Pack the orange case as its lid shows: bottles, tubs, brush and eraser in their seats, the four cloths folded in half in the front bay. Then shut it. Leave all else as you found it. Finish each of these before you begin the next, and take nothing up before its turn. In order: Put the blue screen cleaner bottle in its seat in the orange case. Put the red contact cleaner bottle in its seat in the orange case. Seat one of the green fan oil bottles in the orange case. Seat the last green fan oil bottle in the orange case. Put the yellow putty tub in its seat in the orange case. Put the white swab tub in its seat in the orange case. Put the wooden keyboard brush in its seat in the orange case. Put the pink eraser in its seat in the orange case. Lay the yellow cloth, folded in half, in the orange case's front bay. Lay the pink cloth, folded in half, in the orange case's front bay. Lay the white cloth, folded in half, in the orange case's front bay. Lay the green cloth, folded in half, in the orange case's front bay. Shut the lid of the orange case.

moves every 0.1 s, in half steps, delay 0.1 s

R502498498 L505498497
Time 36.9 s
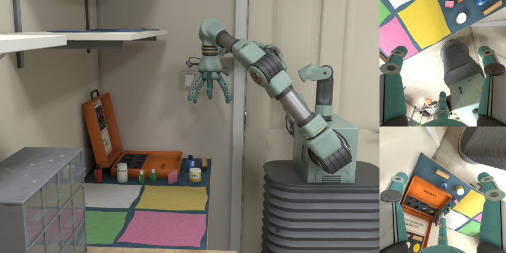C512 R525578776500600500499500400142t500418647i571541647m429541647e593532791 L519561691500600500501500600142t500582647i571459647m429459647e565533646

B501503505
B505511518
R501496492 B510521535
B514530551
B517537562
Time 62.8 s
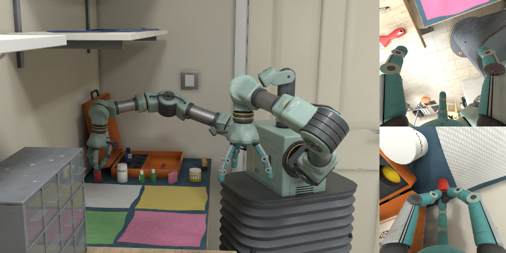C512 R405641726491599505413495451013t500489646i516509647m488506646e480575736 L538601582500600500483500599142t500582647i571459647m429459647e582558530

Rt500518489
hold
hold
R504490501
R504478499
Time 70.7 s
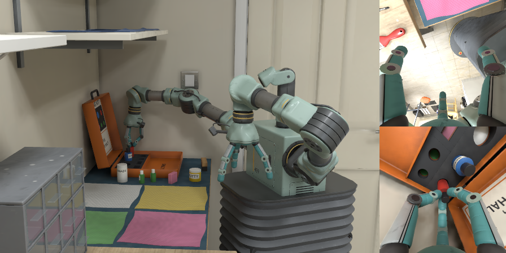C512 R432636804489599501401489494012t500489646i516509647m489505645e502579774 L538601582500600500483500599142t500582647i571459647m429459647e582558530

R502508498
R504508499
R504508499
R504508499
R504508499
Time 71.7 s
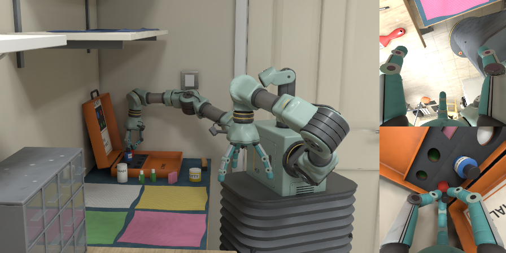C512 R432640804489599501401489494012t500489646i516509647m489505645e503581775 L538601582500600500483500599142t500582647i571459647m429459647e582558530

hold
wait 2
Rt500517490i475486484m521489486
Rt500509494i482490490m513493492
Rt500496499i495497497m500501499
Rt500489500i502502499m492506501
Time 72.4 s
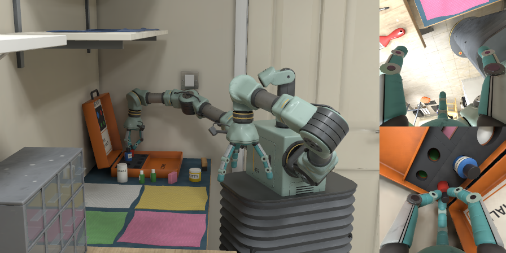C512 R432640804489599501401489494012t500489646i516509647m489505645e503581775 L538601582500600500483500599142t500582647i571459647m429459647e582558530

Rt500488501i503503500m491507502
R505496497i504504500m492507502
R505496497t500497501i502502501m496503501
Ri501500500m499500500
Rt500501500m501499500
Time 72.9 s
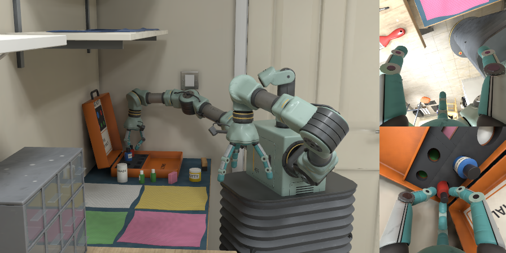C512 R432640804489599501401489494029t500477647i519511647m480511647e503581775 L538601582500600500483500599142t500582647i571459647m429459647e582558530

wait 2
R504486499
R505472497
R509452494
R518436489500500500500
R536434478
R553442467
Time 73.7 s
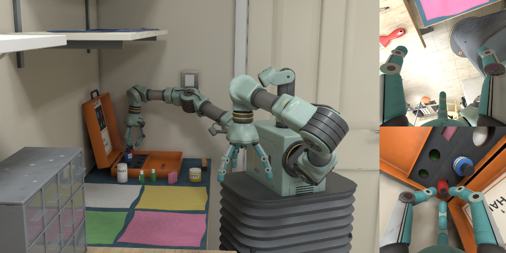C512 R432634803489599501401489494028t500478647i519511647m481511647e504578775 L538601582500600500483500599142t500582647i571459647m429459647e582558530

R562456450
R562468438
R554480424500492498500
R543490416501486494500e537496521
R536498411501482494500e522498512
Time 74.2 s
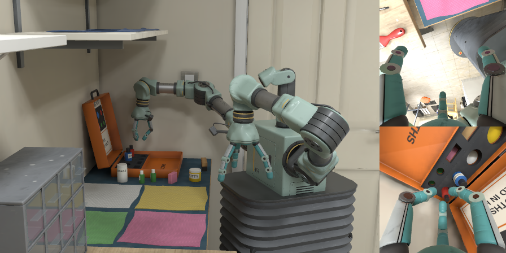C512 R444625792489599501401490493028t500478647i519511647m481511647e521571784 L538601582500600500483500599142t500582647i571459647m429459647e582558530

R532500410499482494500e513498506
R533502408499482494500
R533502408499482494500
R533502406501482494500
R533502406501482496500
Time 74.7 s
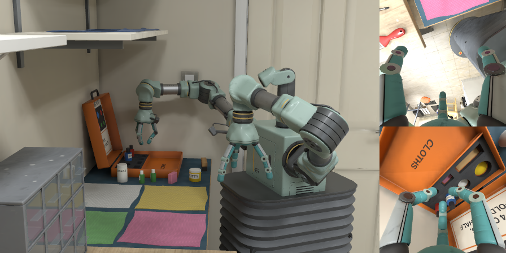C512 R449626775494600500402494481028t500478647i519511647m481511647e523570785 L538601582500600500483500599142t500582647i571459647m429459647e582558530

R533502408499482496500
R533502408499484496500
R533502408499484496500
R533502408499484494500
R531504408499482494500e475488479
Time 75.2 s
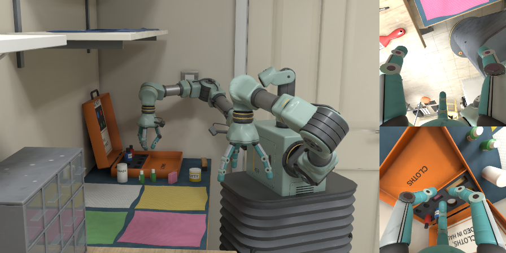C512 R455627756497600500405497470028t500478647i519511647m481511647e522568783 L538601582500600499483500599142t500582647i571459647m429459647e582558530

R531504408501482494500
R528510410501486496500
R526516411
R519518426498496500500e466512484
R514516446e466542498
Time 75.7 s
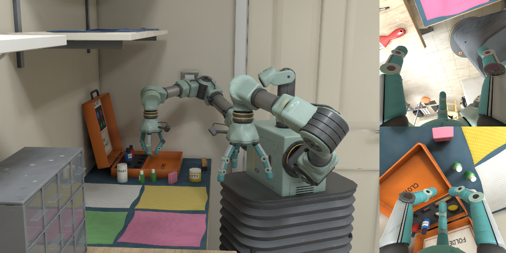C512 R461630736500600501409501459028t500478647i519511647m481511647e516564778 L538601582500600499483500599142t500582647i571459647m429459647e582558530

R509512461498498500500e461576511
R507510471e461590513
R507508475e462586507
R507508475e467574502
R507508473e468566496
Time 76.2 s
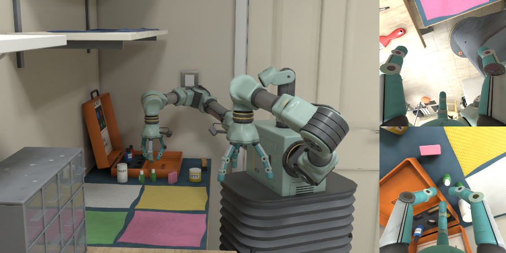C512 R462633728501600501409501458028t500478647i519511647m481511647e509580780 L538601582500600499483500599142t500582647i571459647m429459647e582558530

R506506477500502502500e474552495
Re483532495
hold
hold
hold
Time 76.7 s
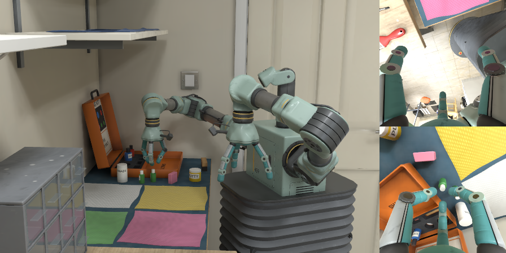C512 R463634725500600501409500459028t500478647i519511647m481511647e506587779 L538601582500600500483500599142t500582647i571459647m429459647e582558530

hold
R502500498500496500500
R502502498500492500500
R504508501500484500500e502494500
R504512501498478500500e506486501
R502516500498472500500
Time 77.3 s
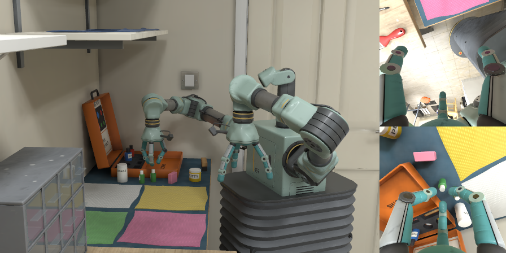C512 R463635724500600500410500456028t500478647i519511647m481511647e506587779 L538601582500600500483500599142t500582647i571459647m429459647e582558530

R502518500498472500500
R502522500500476500500
R502524500500484502500
R502526500e500500500
R502526500500496500500e500498500
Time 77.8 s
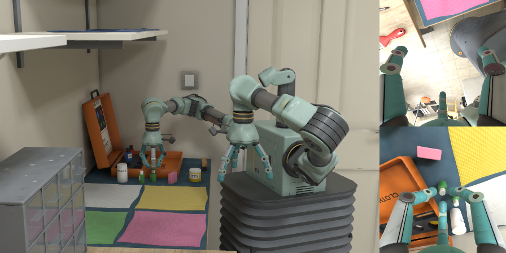C512 R463640725500600500419500441028t500478647i519511647m481511647e507586780 L538601582500600500483500599142t500582647i571459647m429459647e582558530

R504520501500498500500
R504514499
hold
hold
hold
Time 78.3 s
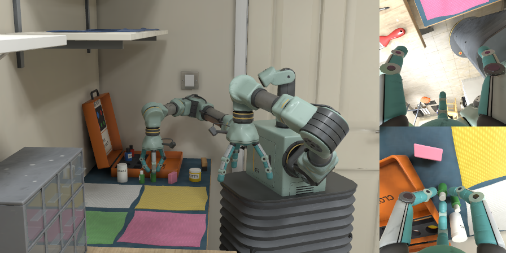C512 R463644725500600500421500439028t500478647i519511647m481511647e507586780 L538601582500600500483500599142t500582647i571459647m429459647e582558530

R502498500
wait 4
R500498500
hold
hold
hold
Rt500504500i496498500m504498500
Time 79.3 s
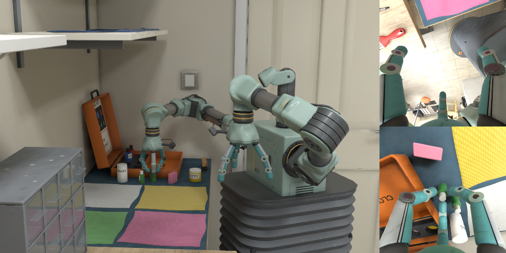C512 R463644725500600500421500439028t500478647i519511647m481511647e507586780 L538601582500600500483500599142t500582647i571459647m429459647e582558530

Rt500505500i495498500m505497500
Rt500505500i495498500
Rt500505500i495497500m505497500
Rt500505500i495497500m505497500
Rt500505500i495497500m505497500
